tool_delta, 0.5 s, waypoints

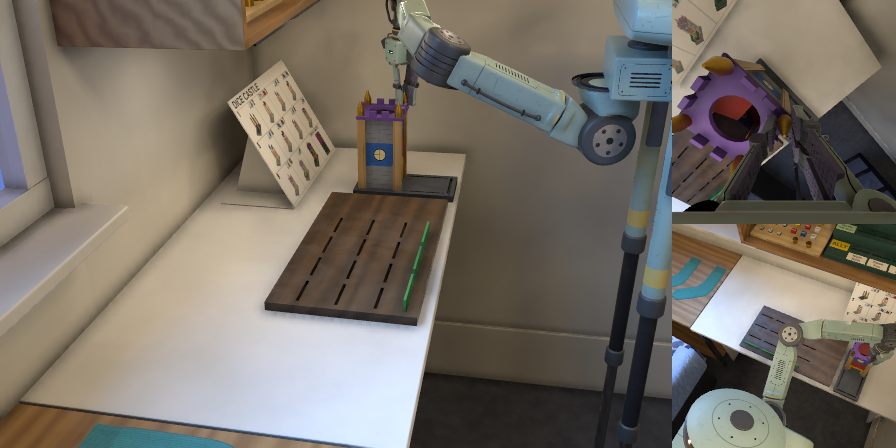R 155 541 1863, -1 100 0, 85 1 53, 18. Base. Camera 770, -1 43 90, 100 3 0

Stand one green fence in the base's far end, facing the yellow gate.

R500500480500499500507
